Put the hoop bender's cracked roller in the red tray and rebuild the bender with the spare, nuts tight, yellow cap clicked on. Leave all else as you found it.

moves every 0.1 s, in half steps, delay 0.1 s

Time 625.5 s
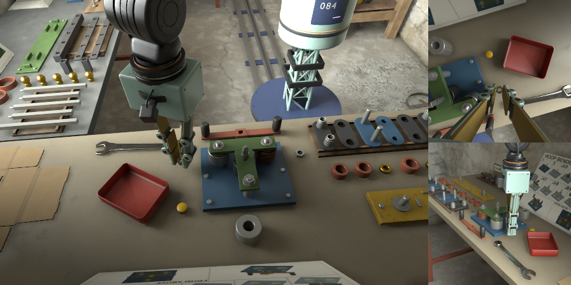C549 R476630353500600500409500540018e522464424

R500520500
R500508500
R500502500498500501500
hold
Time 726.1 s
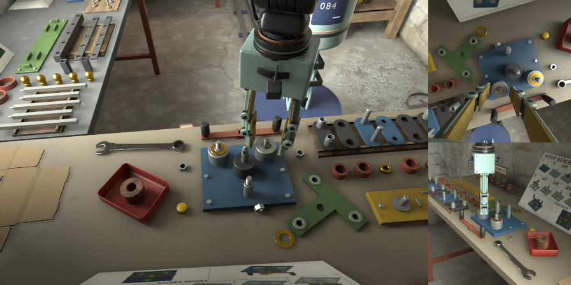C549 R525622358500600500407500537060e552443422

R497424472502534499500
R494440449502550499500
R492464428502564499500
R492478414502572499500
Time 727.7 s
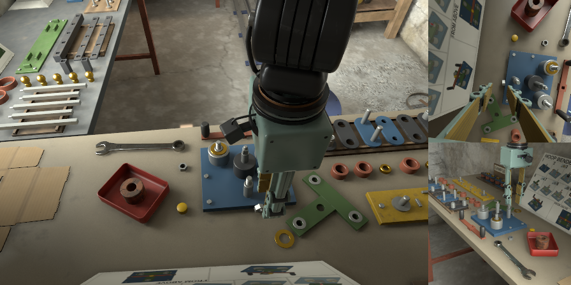C549 R522621320500600500493500600044e553464408

hold
hold
R498514501
R498528501
R500540500
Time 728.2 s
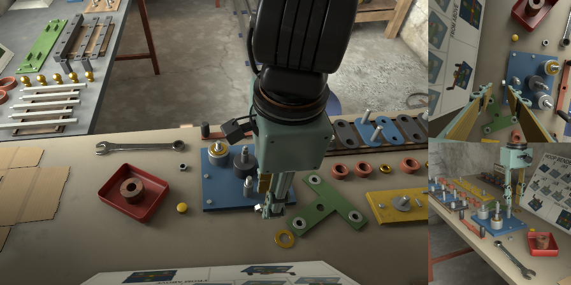C549 R522622320500600500493500600044e553465408

R500540500
R500534500
R500522500
R500508500
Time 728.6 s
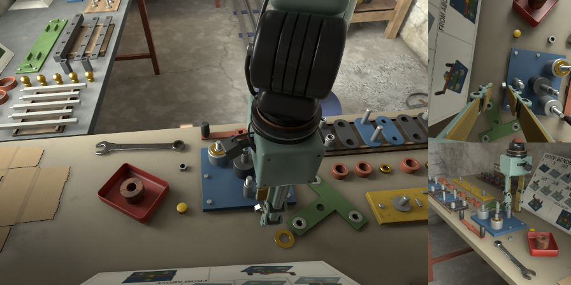C549 R522630320500600500493500600044e552470406

hold
R500502496
R501500493
R502500490
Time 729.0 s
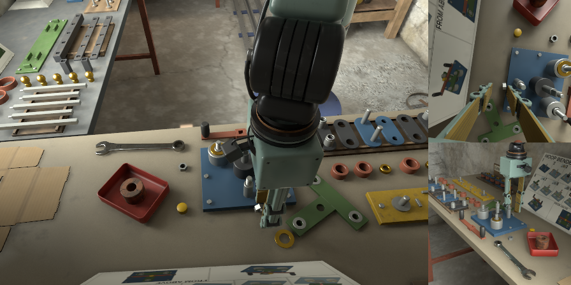C549 R522631320500600500493500600044e552471405

R501496488
R500496487
R501498488
R500498491
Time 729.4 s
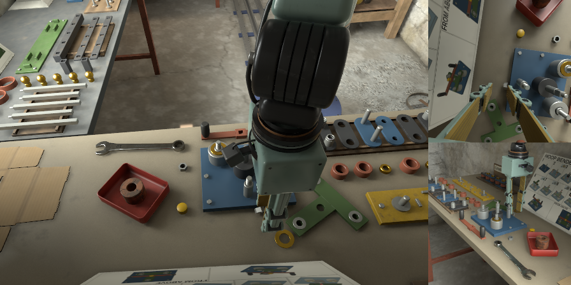C549 R522631317500600500493500600044e552473404

R501496493
R500490496
R499484498
R500468500
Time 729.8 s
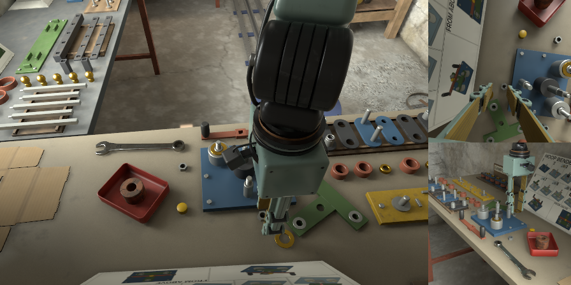C549 R522630316500600500493500600044e553473404

R502456499500498500500
R506462495500484500500
R511478486502466499500
R519496479502446499500
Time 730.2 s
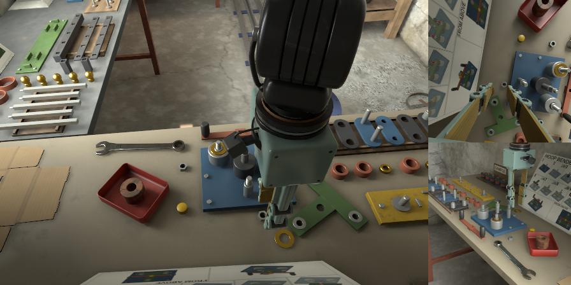C549 R522622316500600499488501599044e554468406

R523508475500430500500
R524514472500424500500
R523516475500428500500
R517514480500450500500
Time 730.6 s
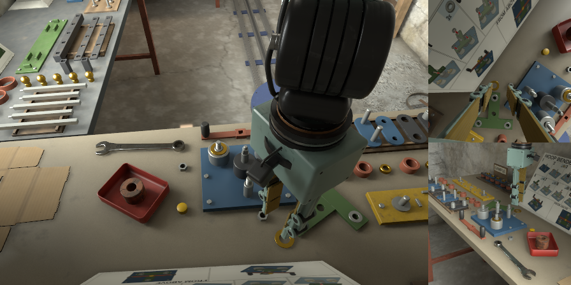C549 R527622311500600500444500583044e556472403

R511508487498476501500
R505504493498492501500
hold
R500500500499500498500
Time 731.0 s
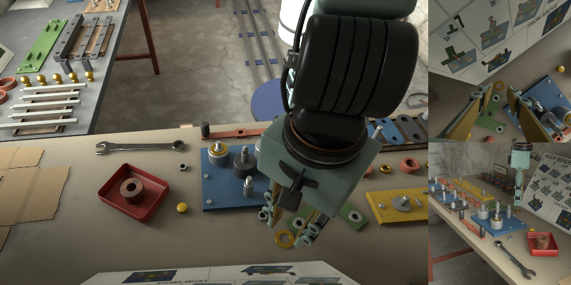C549 R530625308500600501425499567044e558475401

hold
R500500500
R500502500500502500500
R500514500500514500500
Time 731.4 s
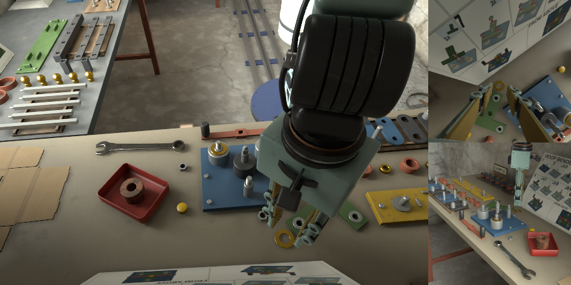C549 R530625308500600500425500567044e558475401

R502528499500524500500
R502542499500520500500
R501544502500510500500
R501536502
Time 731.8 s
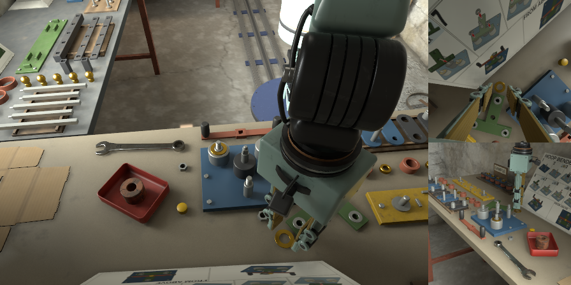C549 R530630308500600501434500575044e558478400

R500522500
R500510500498500501500
hold
hold
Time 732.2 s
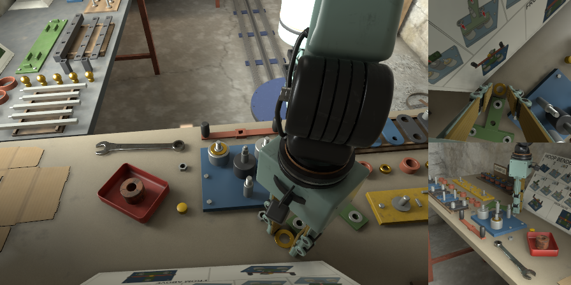C549 R530635308500600500435500576044e557481399

hold
R500504500500500500490
hold
hold
hold
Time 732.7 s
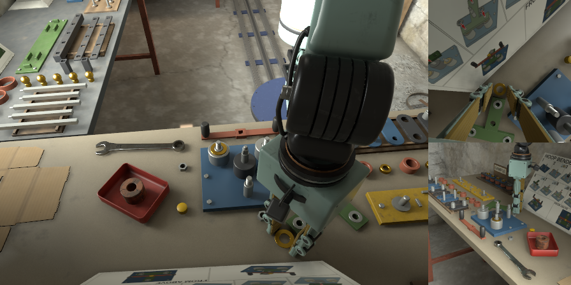C549 R530635308500600500435500576044e558481399

hold
hold
R500504500500500500496
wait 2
R500500500
R500492500
R501472502
R500454504
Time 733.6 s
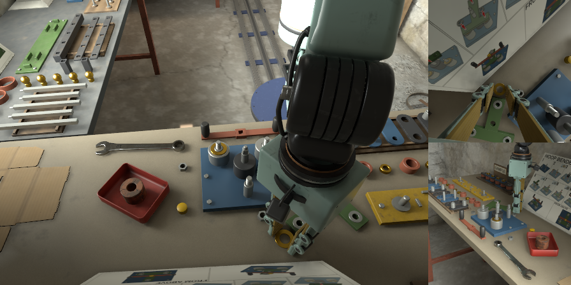C549 R530635308500600500435500576037e558480399

R498444521
R495444543
R495444570
R494448589
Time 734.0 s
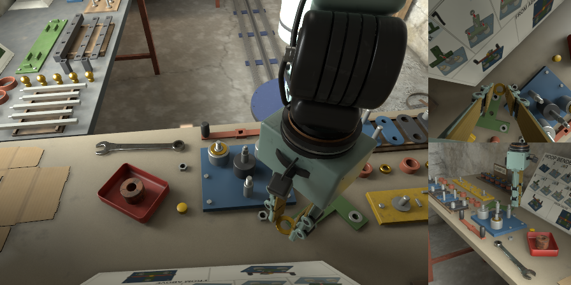C549 R529624312499600499435500576037e558469404

R490456599
R489462602
R492466603
R492468603
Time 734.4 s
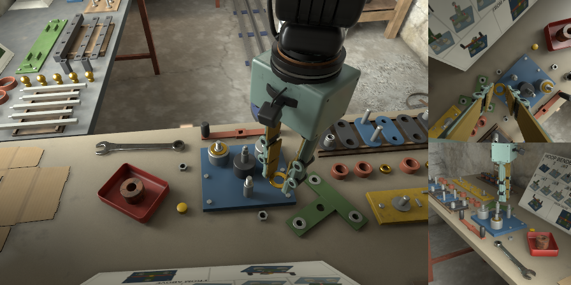C549 R528614332499600497435502576037e557449416

R492478598
R494492589
R494512562
R496526536
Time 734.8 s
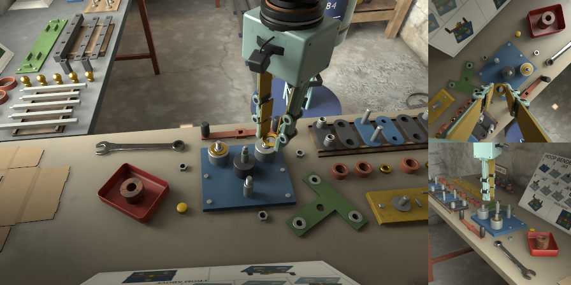C549 R526610353500600498435502576037e555436427

R498528514
R500520504
hold
hold
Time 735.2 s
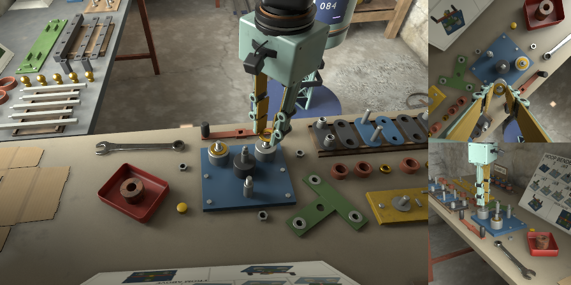C549 R526614358500600500435500576037e553437426

hold
hold
R499510498
R497520499
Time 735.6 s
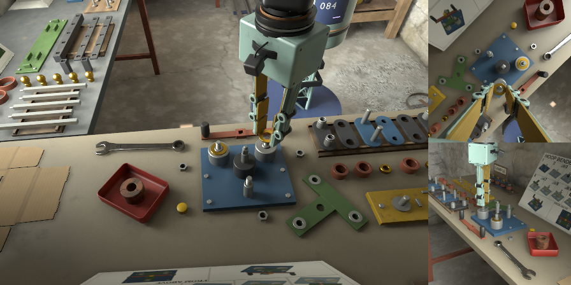C549 R526615358500600500435500576037e553438426

R497530499
R500530500
R500524500
R501516502
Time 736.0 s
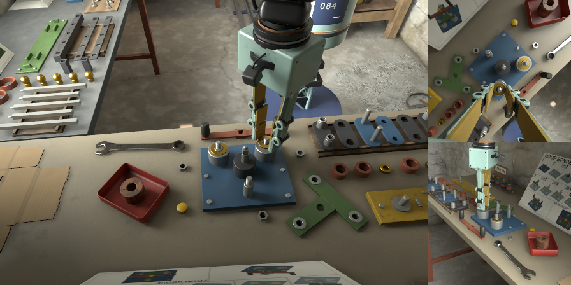C549 R525620358500600500435500576037e552441424

R500506500
hold
hold
R500500500
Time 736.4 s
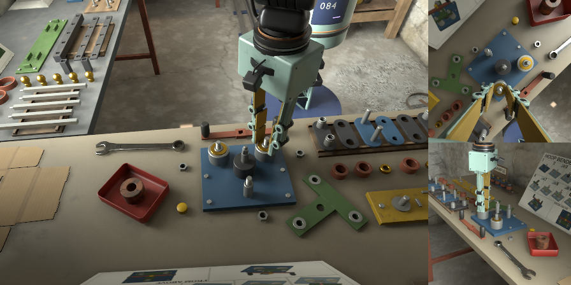C549 R525622358500600500435500576037e552442423

hold
hold
R500502500
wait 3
R500502500500500500510
R500502500500500500507
hold
hold
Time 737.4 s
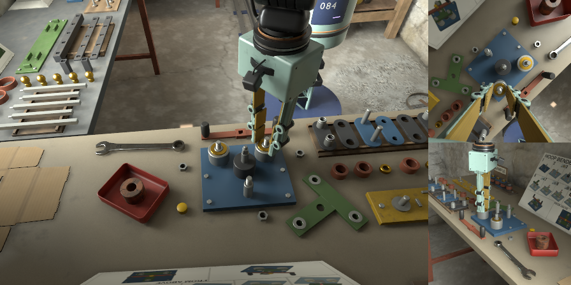C549 R525622358500600500435500576046e552442423

R500498500
R500494500
R500480500
R500462500
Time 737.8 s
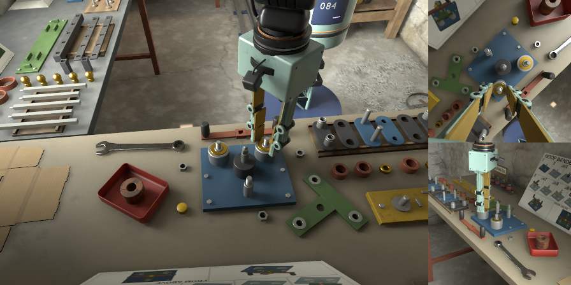C549 R525622358500600500435500576044e552442423

R501452497500502500511
R504456495
R512470485502502499500
R525488465502504499500
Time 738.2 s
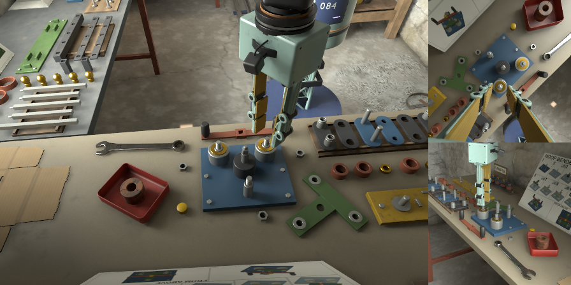C549 R526612357500600499436500577049e554436427

R541502443502504499500
R552508426500506500500
R560508415500508500500
R564508411500508500500
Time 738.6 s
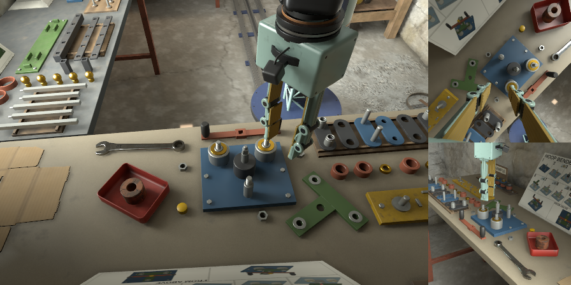C549 R535612344500600501439499580055e562442419

R562516414498506501500
R557524423496506500500
R543532440496506500500
R527538461
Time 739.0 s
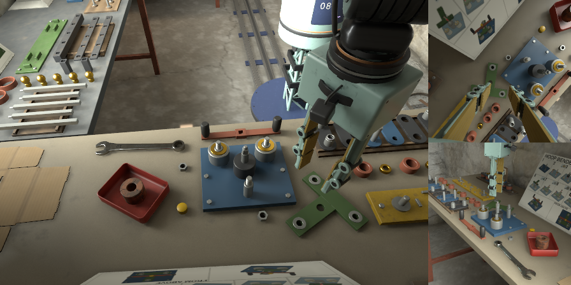C549 R548616327500600502444498583055e570453410

R512536480
R504526494
R500512500
R499506503
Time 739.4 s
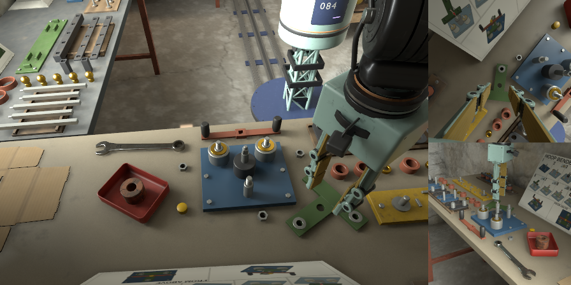C549 R551622323499600501444499583055e570457407

hold
hold
hold
R500516500
